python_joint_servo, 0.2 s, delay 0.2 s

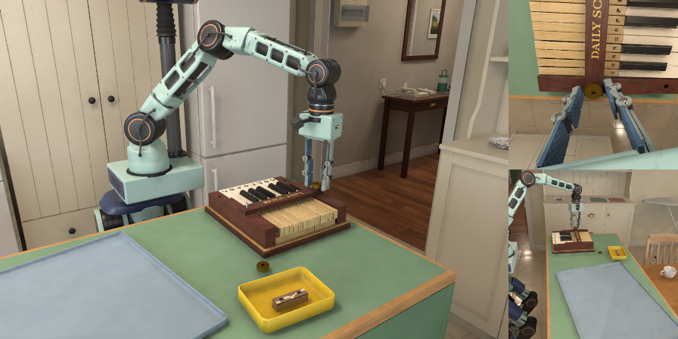R joints -50 39 -33 74 21 73 90, 525 295 105, -1 0 -100, -96 -30 1, 38. Torso joints 302. Base. Camera 1254 -379 472, -79 52 -32, 55 84 0
arm.servo_j([-0.881, 0.680, -0.571, 1.294, 0.365, 1.278, 1.577])
arm.gripper.move(0.038)
torso.move(0.302)
base.move(0.000, 0.000, 0.000)

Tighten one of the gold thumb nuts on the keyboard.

arm.servo_j([-0.775, 0.645, -0.382, 1.297, 0.237, 1.250, 0.723])
